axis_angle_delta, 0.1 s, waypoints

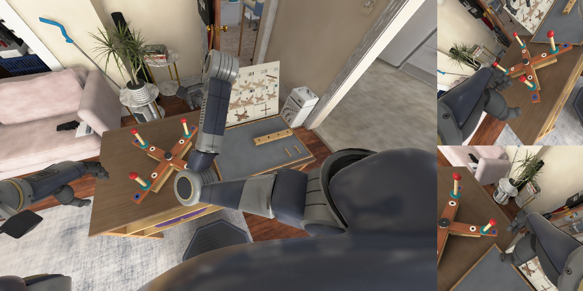R 533 -87 277, 1 0 -100, 94 34 1, 55, tips 14 12 125, 24 81 126, 6 82 125, -10 40 66, -22 39 59. L 327 257 276, 1 0 -100, -87 50 -1, 55, tips 15 -12 125, 21 -81 125, 4 -81 125, -13 -82 122, -27 -84 110. Base. Head -19 56. Camera 100 -21 671, 53 -18 -83, -32 -95 0

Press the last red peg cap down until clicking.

right position: -1.7 -2.1 0.7; rotation: -0.20 0.97 0.15 0.9; gripper: 5.6; thumb: 0.0 -0.1 0.0; index: 0.0 0.0 0.0; middle: 0.0 0.0 0.0; ring: 0.0 0.0 0.0; little: 0.0 0.0 0.0
left position: -1.8 2.0 0.7; rotation: -0.34 0.52 -0.78 0.5; gripper: 5.5; thumb: 0.0 0.0 0.0; index: 0.0 0.0 0.0; middle: 0.0 0.0 0.0; ring: 0.0 0.0 0.0; little: 0.0 0.1 0.0
base: 0.0 0.0 0.0
head: 1.0 -0.7
